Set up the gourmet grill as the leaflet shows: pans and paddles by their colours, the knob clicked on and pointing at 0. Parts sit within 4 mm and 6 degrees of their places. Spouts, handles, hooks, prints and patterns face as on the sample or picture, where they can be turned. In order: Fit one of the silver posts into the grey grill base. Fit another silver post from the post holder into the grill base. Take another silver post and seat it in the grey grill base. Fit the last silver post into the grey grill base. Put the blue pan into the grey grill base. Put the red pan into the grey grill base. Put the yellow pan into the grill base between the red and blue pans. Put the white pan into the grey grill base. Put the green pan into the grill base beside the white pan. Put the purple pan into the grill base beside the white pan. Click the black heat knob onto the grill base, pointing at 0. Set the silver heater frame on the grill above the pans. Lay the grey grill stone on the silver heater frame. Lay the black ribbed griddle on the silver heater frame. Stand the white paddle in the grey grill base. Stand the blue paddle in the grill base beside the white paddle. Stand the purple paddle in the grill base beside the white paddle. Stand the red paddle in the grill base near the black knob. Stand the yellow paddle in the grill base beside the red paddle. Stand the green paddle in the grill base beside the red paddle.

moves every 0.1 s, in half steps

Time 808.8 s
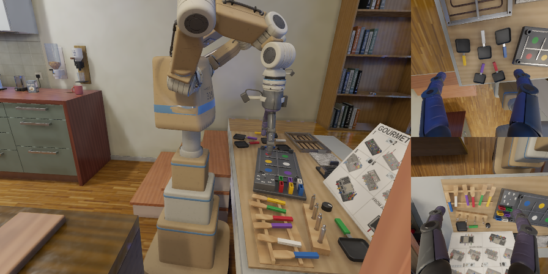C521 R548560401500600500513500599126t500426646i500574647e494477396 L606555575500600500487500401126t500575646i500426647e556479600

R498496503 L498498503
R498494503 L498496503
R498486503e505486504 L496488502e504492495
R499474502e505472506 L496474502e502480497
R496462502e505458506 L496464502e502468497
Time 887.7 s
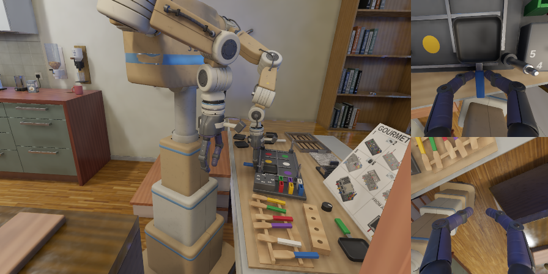C521 R507573385500600500451500413023t500480646i500520646e467479361 L561616470508600499474501403018t500518646i500483646e572509507

L498496503
Lt500501500i500498500
Lt500501500i500498500
hold
hold
L499480504t500501500
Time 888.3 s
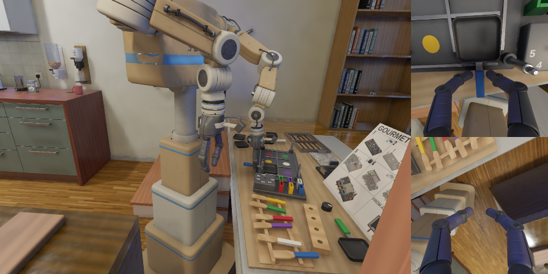C521 R507573385500600500451500413023t500480646i500520646e467479361 L561616470508600499474501403024t500520646i500480646e572509507

L502460511500498500500
L508452543500492500500
L510456580502486501500t500502500i500498500
L513470602500482503500
L515484614502482504500e548484586
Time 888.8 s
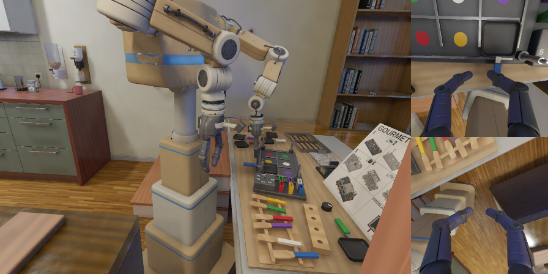C521 R507573385500600500451500413023t500480646i500520646e467479361 L563606483508600499482501402027t500523646i500479646e582504519

L515494616502482504500e540486590
L515498616500484503500
L513498615499484504500
L513498612499482504500
L513500615502482504500
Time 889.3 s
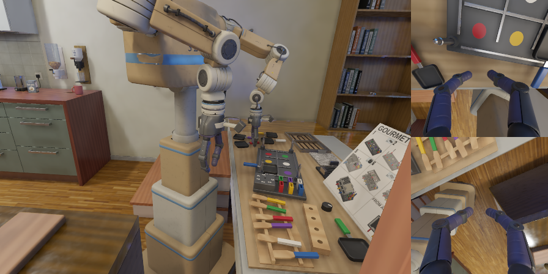C521 R507573385500600500451500413023t500480646i500520646e467479361 L566606513504600500498500400028t500523646i500478646e590501547

L513500615500484503500e492488624
L515500614500484503500e481484628
L515500614500482503500e473478622
L514508608498482503500e463480610
L511516601498484503500e459486592
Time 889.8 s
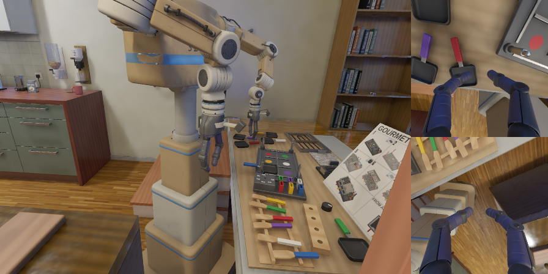C521 R507573385500600500451500413023t500480646i500520646e467479361 L570607543501600501514500401028t500523646i500478646e584496579

L511522578499488502500
L506524542500492500500
L501516518
hold
hold
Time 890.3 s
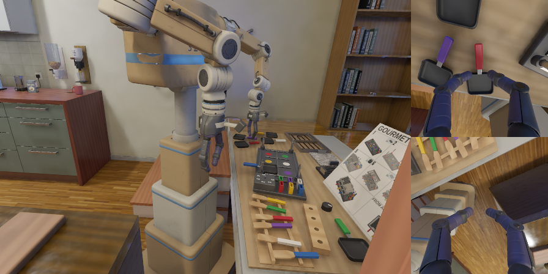C521 R508573385500600500451500413023t500480646i500520646e467479361 L572612554500600500520500402028t500523646i500478646e580496586

hold
hold
hold
L497498498
L496498495
hold
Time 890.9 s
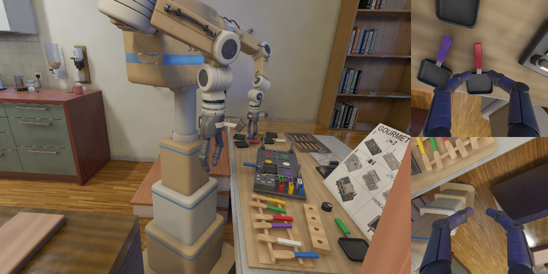C521 R507573385500600500451500413023t500480646i500520646e467479361 L572612554500600500520500402028t500523646i500478646e580496586

hold
hold
L497512500
L496526502
L496538502499500502500
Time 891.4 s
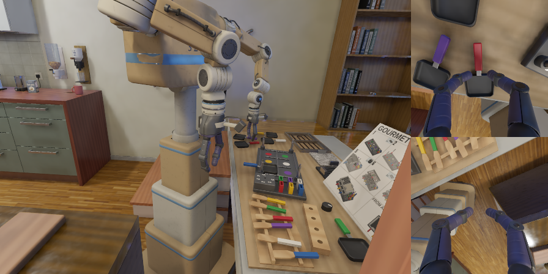C521 R507573385500600500451500413023t500480646i500520646e467479361 L571616554500600500520500402028t500523646i500478646e580498585

L497540500
L497534500
L497520500t500495500i500505500
L498508499t500498500i500503500
L497502500t500491497i500514495
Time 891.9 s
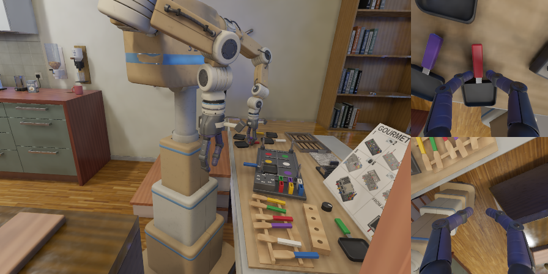C521 R507573385500600500451500413023t500480646i500520646e467479361 L571623554500600500520500402022t500520646i500481646e580503581

Lt500496500i500504500
L497498500i500502501
Lt500496499i500506498
Lt500487494i500521490
L499496502t500479489i500531482
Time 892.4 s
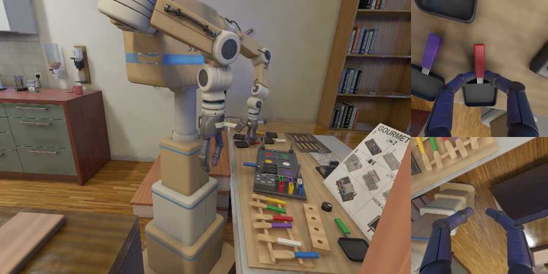C521 R507573385500600500451500413023t500480646i500520646e467479361 L571623554500600500520500402012t500515645i500487645e580504581

L499482502500498500500
L497468500500494500500t500479490i500531483
L498460499500480500500
L498462499500468500500
L498462499500462500500
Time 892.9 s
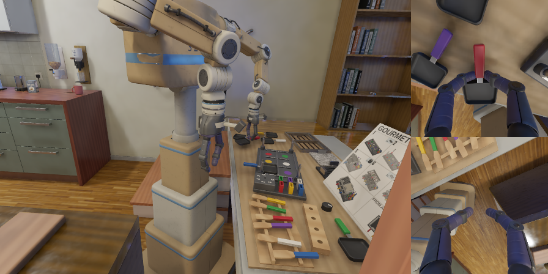C521 R507573385500600500451500413023t500480646i500520646e467479361 L571615553500600500536500407011t500515644i500487645e579499585

L498460499500460500500
L500462497499462502500
L498462496499462502500
L498464493500462503500
L497462490500460503500
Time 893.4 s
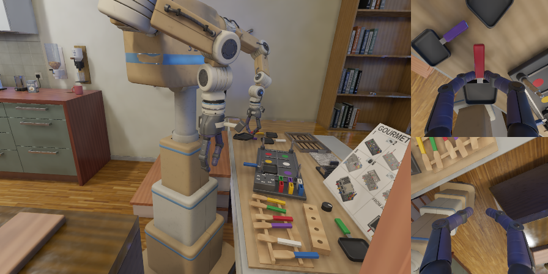C521 R507573385500600500451500413023t500480646i500520646e467479361 L572606552499600499567500425011t500515644i500487645e578494590

L498464486500460500500
L499466484500460500500
L499468482500460500500
L498470479499460502500
L498472473499462502500
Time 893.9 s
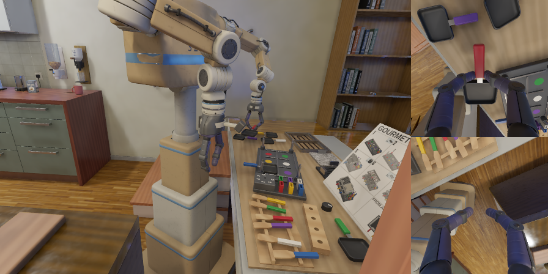C521 R507573385500600500451500413023t500480646i500520646e467479361 L572598548499600498589500454011t500515644i500487645e578491591

L499476472499462502500e516496479
L497480470500460500500
L498482469500460500500
L498486466500460500500
L498490466499462502500
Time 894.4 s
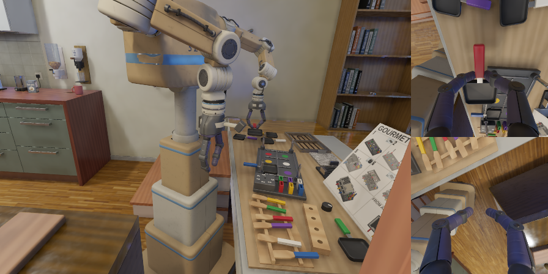C521 R507573385500600500451500413023t500480646i500520646e467479361 L572594539500600497599500488011t500515644i500487645e582491585

L498492466497462500500
L498494466498460499500
L498496463500460500500
L499496462500460500500
L499498464498462499500
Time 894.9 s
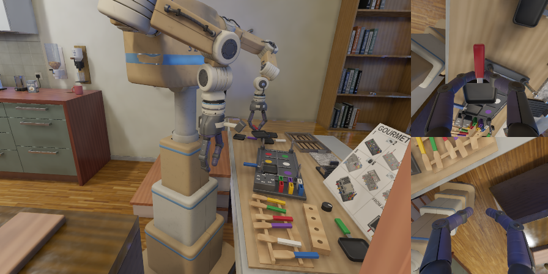C521 R507573385500600500451500413023t500480646i500520646e467479361 L572593530501600497597500523011t500515644i500487645e585494577

L498502466498460499500
L498504466498460499500
L498506466498460499500
L497510468497460500500
L497512468499462502500e506512462
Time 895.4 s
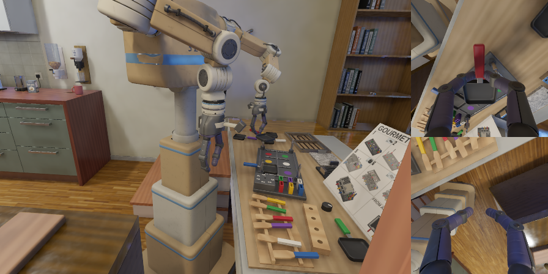C521 R507573385500600500451500413023t500480646i500520646e467479361 L572596521502600496582500557011t500515644i500487645e587499569

L499516472500462500500e504514461
L499518474498462499500e501518466
L498522476498460499500
L497524480498460499500
L498528483498460499500
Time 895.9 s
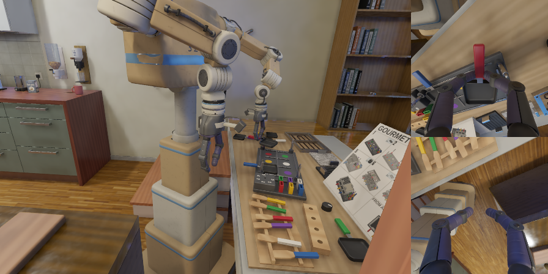C521 R507573385500600500451500413023t500480646i500520646e467479361 L573602514504600497558500582011t500515644i500487645e587504560

L498530489500460497500
L499532492500460497500
L499532494498462499500
L498524499498470499500
L498516499498480499500
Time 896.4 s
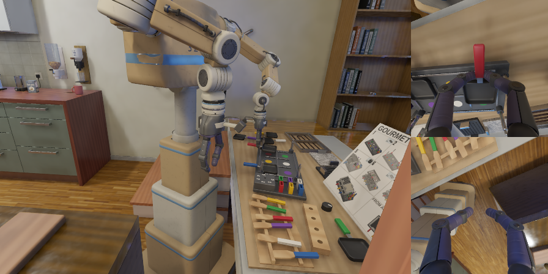C521 R507573385500600500451500413023t500480646i500520646e467479361 L573610512506600498529500596011t500515644i500487645e585510557

L497510500500490500500
L499504502500496500500
hold
L499498502
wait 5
L500496503
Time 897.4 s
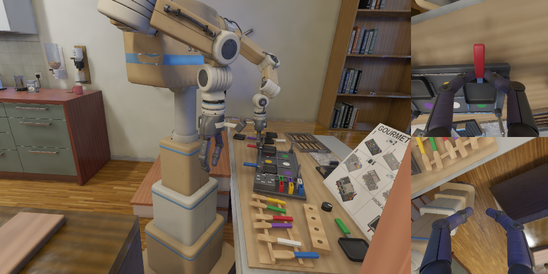C521 R507573385500600500451500413023t500480646i500520646e467479361 L573611512506600498526500597011t500515644i500487645e584511557

hold
L499498502
hold
hold
L496502502498498496500
L496508502496498495500
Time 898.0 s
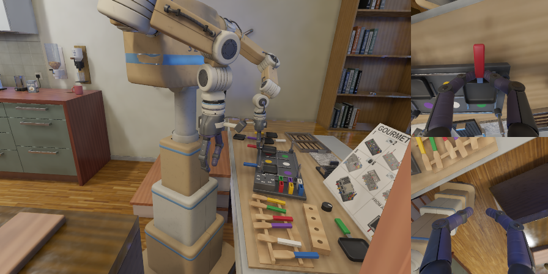C521 R507573385500600500451500413023t500480646i500520646e467479361 L573612512507600498525500597011t500515644i500487645e584512557

L496516502
L499518502497500498500t500485493i500524488
L499514502t500495498i500509497
L498508503t500501500i500499500
L497504500500500500500t500503500i500497500
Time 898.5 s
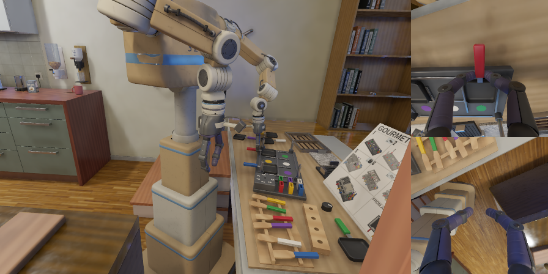C521 R507573385500600500451500413023t500480646i500520646e467479361 L572616512509600496525502597014t500516645i500486645e582514558

Lt500503500i500497500
hold
L499496502i500498500
Lt500502501i500497501
Lt500502501i500496501
Lt500502501
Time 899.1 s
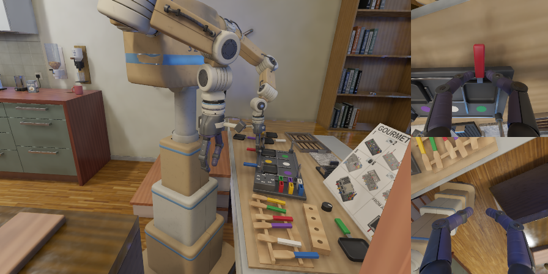C521 R507573385500600500451500413023t500480646i500520646e467479361 L572616512509600496525502597023t500520645i500481646e582514558

Lt500502501i500497501
L499496502
L499480502t500501500
L499460504
L502434517502498501500
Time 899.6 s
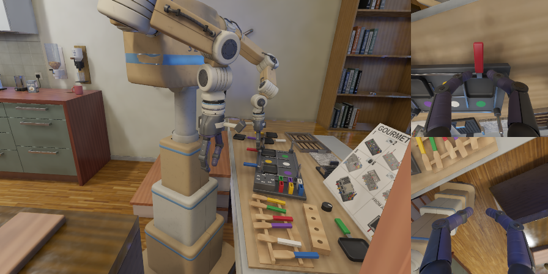C521 R507573385500600500451500413023t500480646i500520646e467479361 L572611513509600496525502597027t500522646i500478647e583512559

L508420533e522448531
L520424560500498503500
L526446582502498504500
L530466600
L532484604503498502500
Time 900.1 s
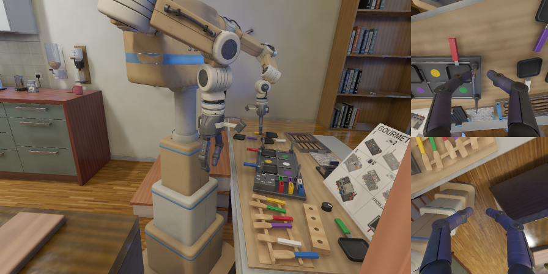C521 R507573385500600500451500413023t500480646i500520646e467479361 L579596532507600497523501597027t500522646i500478647e584498577

L533494605500496503500
L536496605500496503500
L533496605
L533498605502498501500
L532498604503496502500
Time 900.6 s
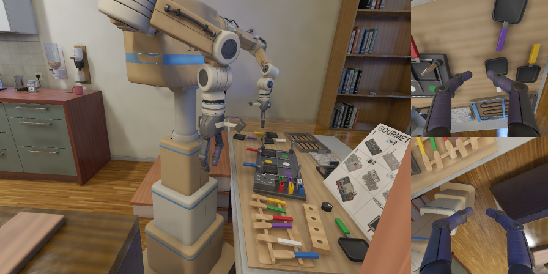C521 R507573385500600500451500413023t500480646i500520646e467479361 L588596559504600498520501598027t500522646i500478647e574488597

L533498602
L533498602500498503500
L532500604500498503500
L531508601502496501500
L529522597502496501500
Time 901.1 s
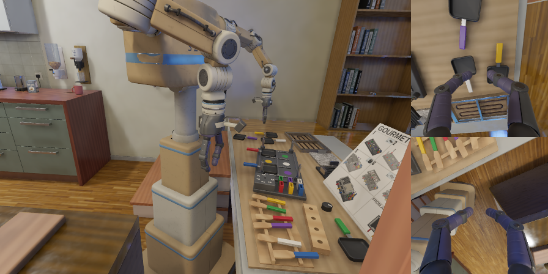C521 R508573385500600500451500413023t500480646i500520646e467479361 L597598586502600499518501598027t500522646i500478647e568482603

L525544584502498501500
L520562563502498501500
L510560537
L504544515503498500500
L498520503
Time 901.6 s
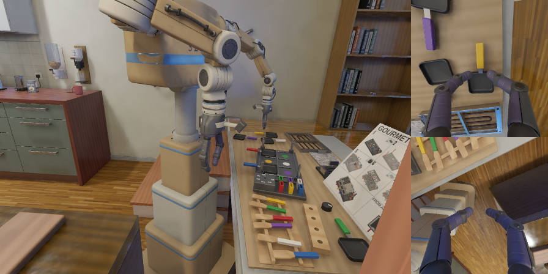C521 R508573385500600500451500413023t500480646i500520646e467479361 L601612598500600500516500599027t500522646i500478647e571492598

hold
hold
hold
hold
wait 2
L497496498e506498495
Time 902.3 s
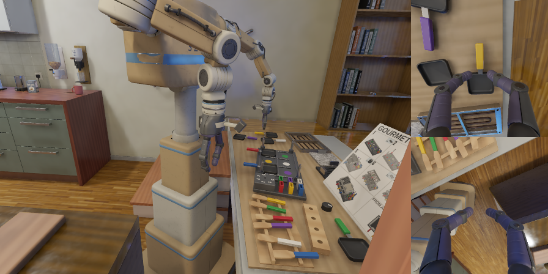C521 R508573385500600500451500413023t500480646i500520646e467479361 L601612598500600500516500599027t500522646i500478647e572493597

hold
hold
hold
L500510503
L500526503499500502500
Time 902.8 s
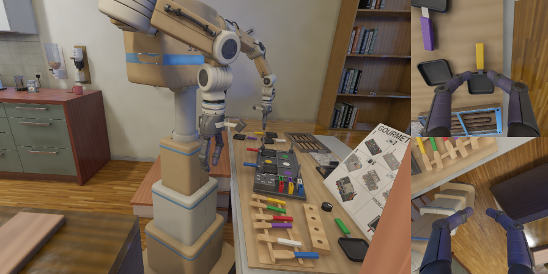C521 R507573385500600500451500413023t500480646i500520646e467479361 L601613598500600500516499599027t500522646i500478647e572493596

L500540500
L498542499
L496532499
L497520500t500494500i500505500
L497508500t500490500
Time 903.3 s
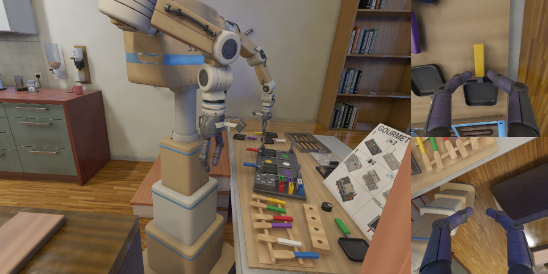C521 R508573385500600500451500413023t500480646i500520646e467479361 L601622599499600500516500599025t500521646i500479647e573503591

L498502499t500495500i500506500
Lt500495500i500506500
Lt500496499i500506498
Lt500487494i500518492
Lt500480490i500529485
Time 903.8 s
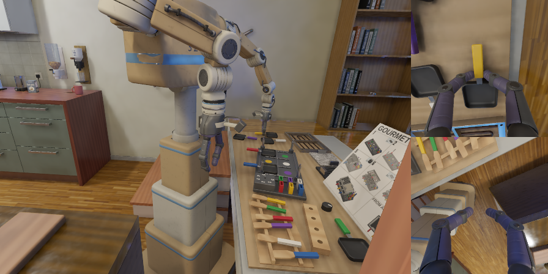C521 R508573385500600500451500413023t500480646i500520646e467479361 L601623598499600500516500599013t500514646i500485647e573504590

L497494500t500482491i500526487
L496478499t500482492i500526487
L496456499
L496426495500502497500i500527487
L494402488
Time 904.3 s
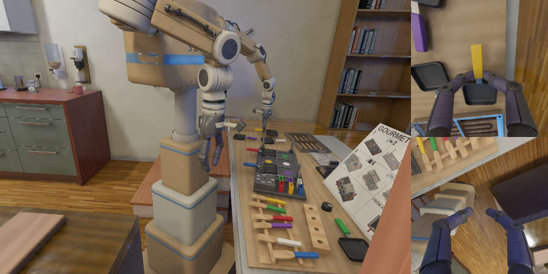C521 R508573385500600500451500413023t500480646i500520646e467479361 L601615598500600500517500599011t500513645i500485646e573496595

L487394470498502499500
L480406450498502499500
L475426426498502499500t500483492i500526487
L468448406498502499500
L464472398500502500500
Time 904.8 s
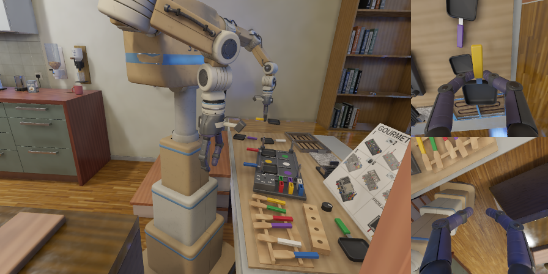C521 R507573385500600500451500413023t500480646i500520646e467479361 L596594583502600499518500598011t500513645i500485646e567481604

L462488394498504499500
L462496391
L462498394498502499500
L462496391e544534445
L462496394500502497500e549530434
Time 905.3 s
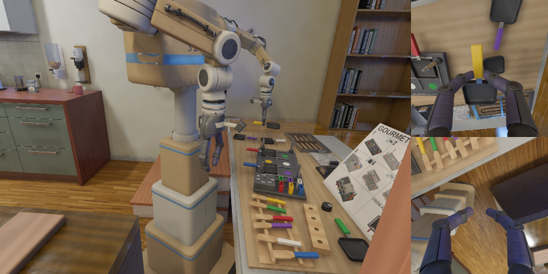C521 R508573385500600500451500413023t500480646i500520646e467479361 L587593555503600499520501598011t500513645i500485646e575487596

L462496394e548536426
L462498394500502500500e544544415
L462498394500502500500e542542404
L462498394500502497500e537538395
L462496394500502497500e530534387
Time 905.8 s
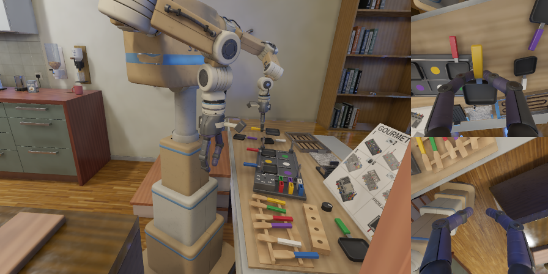C521 R508573385500600500451500413023t500480646i500520646e467479361 L578593527505600499522500597011t500513645i500485646e586497573

L462498394500502497500e521532383
L463502397500502497500e510528380
L463510397e504516375
L465530404498502499500e491520383
L470550417498504499500
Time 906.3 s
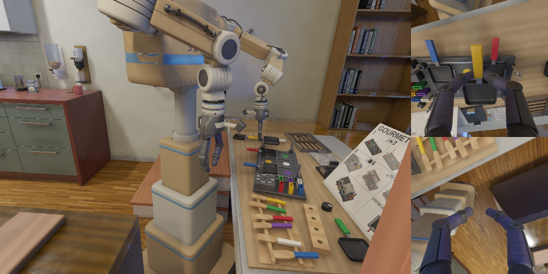C521 R507573385500600500451500413023t500480646i500520646e467479361 L570596499507600498524500597011t500513645i500485646e588504542

L479560444
L489560472500502497500
L494548491
L497532500
L500514503
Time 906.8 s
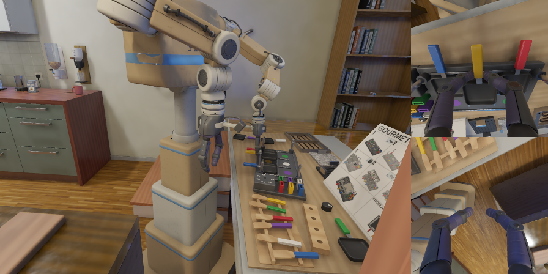C521 R507573385500600500451500413023t500480646i500520646e467479361 L567610490508600499526499597011t500513645i500485646e582512533

L499506502
hold
hold
hold
hold
hold
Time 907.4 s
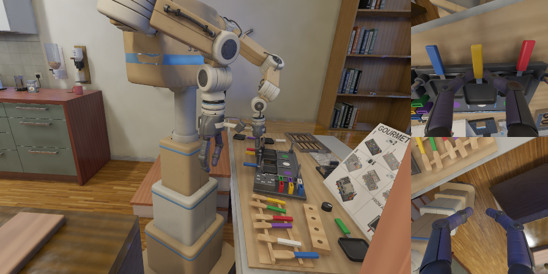C521 R507573385500600500451500413023t500480646i500520646e467479361 L567611490508600498526500597011t500513645i500485646e582513533

L499498504
hold
L499498504
hold
hold
L501502506497502500500
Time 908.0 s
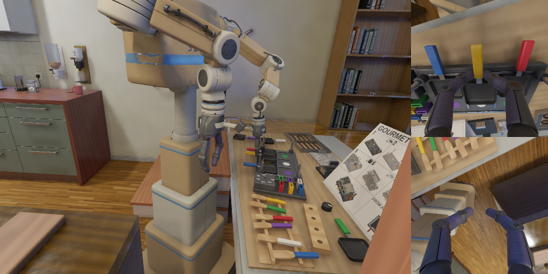C521 R507573385500600500451500413023t500480646i500520646e467479361 L567612491508600498526500597011t500513645i500485646e582513533

L501508508
L501516508497502500500
L499518504t500487494i500520491
L499514502t500496499i500507498
L499508502t500501500i500499500
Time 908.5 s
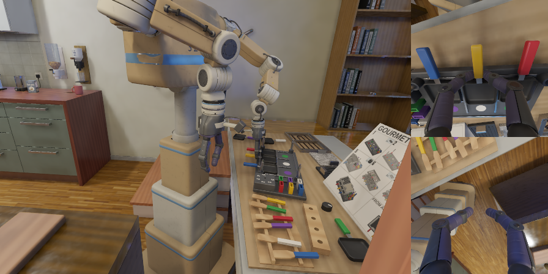C521 R507573385500600500451500413023t500480646i500520646e467479361 L567616492508600497527501596012t500513646i500484647e581515535

L497504500t500503500i500497500
Lt500505500i500495500
hold
L500496503t500503500i500498500
Lt500502500
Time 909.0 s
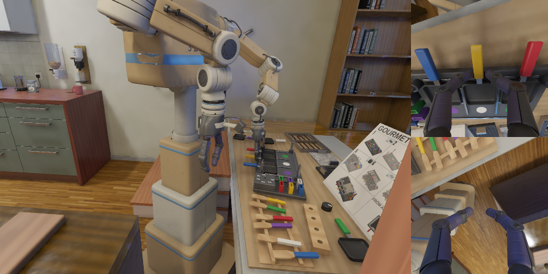C521 R507573385500600500451500413023t500480646i500520646e467479361 L567616491508600496527501596023t500519646i500479647e581515535

Lt500502500
hold
hold
L499482502500502500500
L498464503502506501500
L499452504502518501500
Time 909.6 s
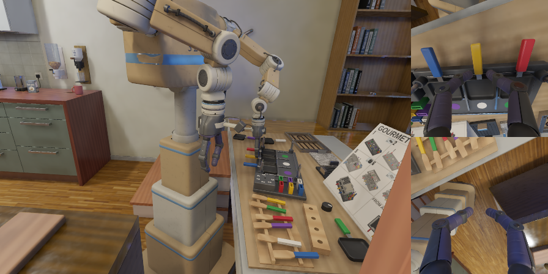C521 R507573385500600500451500413023t500480646i500520646e467479361 L567612492507600497530501595025t500521646i500479647e582513535

L502448507500530503500t500502500i500498500
L506448509502538504500
L508450513504538505500
L510450520504540505500
L514454525502538504500
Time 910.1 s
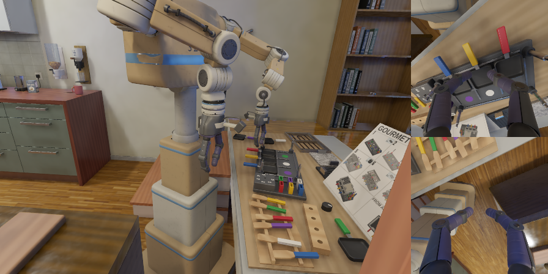C521 R507573385500600500451500413023t500480646i500520646e467479361 L569599495502600497560501580029t500523646i500478647e588504539

L519460532503538502500
L522466537503538502500
L523474542503538502500
L525480544503538502500
L525486544506538502500
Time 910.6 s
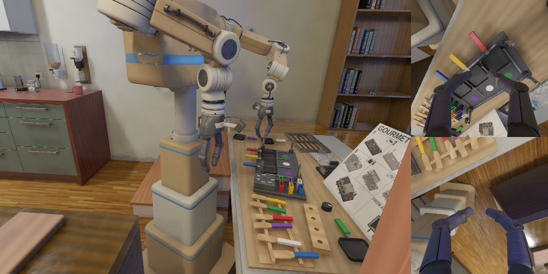C521 R507573385500600500451500413023t500480646i500520646e467479361 L575592505500600499584501555029t500523646i500478647e591496548

L526490545506538502500
L529494544504538501500
L526496545503540502500
L525498546504540501500
L527498548504538501500
